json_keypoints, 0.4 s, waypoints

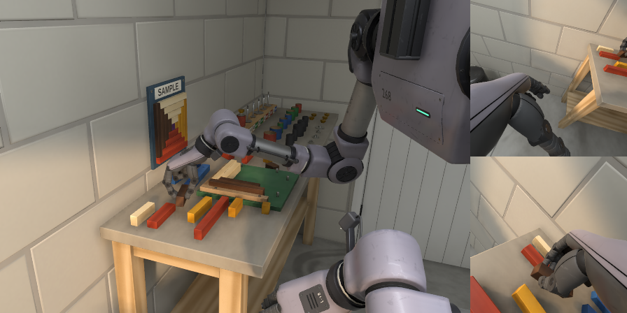R 466 -365 917, 6 -1 -100, 99 -11 6, 17, tips 15 30 124, 22 62 125, 5 62 125, -12 41 57, -27 39 52. L 237 68 930, -19 -63 -75, -96 -5 29, 96, tips 15 12 123, 26 -105 124, 5 -106 125, -16 -106 122, -40 -102 103. Base. Camera 388 579 1387, -7 -93 -36, -100 6 2
{"right": {"points": [459.1, -363.0, 1036.5, 447.5, -362.6, 915.6, 484.3, -366.7, 917.8], "thumb": [15.0, 29.8, 124.2], "index": [21.8, 62.0, 124.7], "middle": [5.0, 61.9, 125.4], "ring": [-11.6, 41.1, 57.1], "little": [-27.4, 38.8, 52.5]}, "left": {"points": [259.1, 144.6, 1019.7, 181.0, 65.4, 946.3, 292.0, 71.6, 913.2], "thumb": [15.0, 12.0, 123.1], "index": [25.9, -105.4, 124.4], "middle": [5.0, -106.2, 125.3], "ring": [-16.1, -106.3, 121.7], "little": [-39.7, -102.0, 103.2]}, "base": [0.0, 0.0, 0.000]}

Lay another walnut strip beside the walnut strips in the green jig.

{"right": {"points": [424.9, -400.5, 1047.0, 430.8, -398.5, 926.6, 452.1, -390.3, 930.1], "thumb": [15.9, 41.3, 121.3], "index": [20.9, 56.6, 123.0], "middle": [5.0, 55.5, 123.0], "ring": [-11.4, 41.2, 57.0], "little": [-27.4, 39.7, 50.7]}, "left": {"points": [258.3, 143.9, 1019.9, 180.4, 65.2, 945.7, 291.6, 71.1, 913.3]}, "base": [0.7, 0.2, 0.000]}
